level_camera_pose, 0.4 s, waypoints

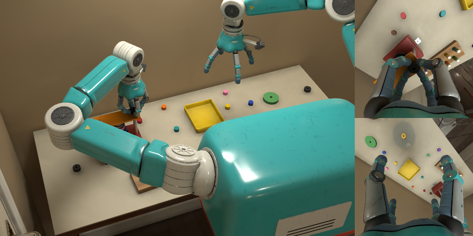R 155 925 1142, 0 100 0, -96 0 -28, 126, tips 0 -73 123, 72 0 123, 0 72 123, -72 0 123. L -141 1058 1087, 1 100 0, 91 0 42, 19, tips 0 16 123, 16 0 122, 0 -16 122, -17 0 122. Base. Camera 1230, 0 71 70, 100 0 0
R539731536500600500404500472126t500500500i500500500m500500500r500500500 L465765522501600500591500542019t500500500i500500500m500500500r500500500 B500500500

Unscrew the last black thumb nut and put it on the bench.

R539731535 L465764522501600499519500598005t500490495i485500492m500514493r513500493
